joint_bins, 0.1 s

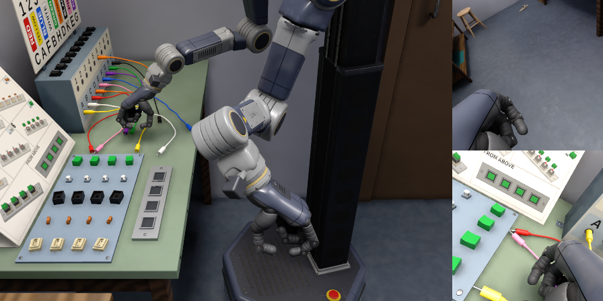R joints 84 12 -105 90 -4 -51 46, 475 -139 826, 6 22 -97, 96 -26 0, 10, tips 17 29 106, 18 65 107, 6 43 74, -10 40 66, -22 39 60. L joints 10 25 43 94 -55 -106 98, 261 538 955, 13 20 -97, 95 -29 7, 10, tips 18 -29 106, 18 -65 107, 6 -43 74, -10 -40 66, -22 -39 59. Torso joints 692. Base. Camera 445 1000 1531, -17 -79 -58, -97 23 -4

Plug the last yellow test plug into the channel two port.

129 128 126 128 127 128 129 27 128 128 128 128 128 128 128 128 128 128 128 128 128 128 128 128 128 128 128 128 128 128 27 128 128 128 128 128 128 128 128 128 128 128 128 128 128 128 128 128 128 128
